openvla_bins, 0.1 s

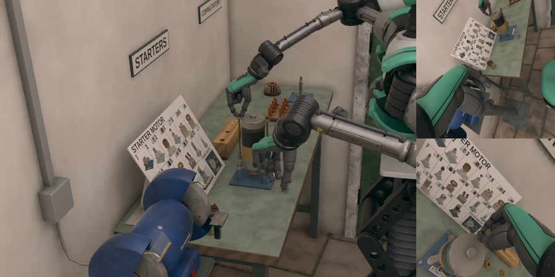R 99 -85 1804, 5 90 43, -99 -1 14, 0, tips 17 36 124, 17 56 125, 7 45 63, -10 43 56, -22 42 51. L 155 89 1205, 5 90 44, 38 39 -84, 24, tips 15 -27 124, 23 -67 125, 6 -66 125, -10 -41 66, -21 -39 60. Base. Camera 956, -5 -90 -44

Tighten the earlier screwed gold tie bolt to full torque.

128 128 128 129 135 131 0 128 128 128 128 128 128 128 128 128 128 128 128 128 128 128 128 128 128 128 128 128 65 128 128 128 128 128 128 128 128 128 128 128 128 128 128 128 128 128 128
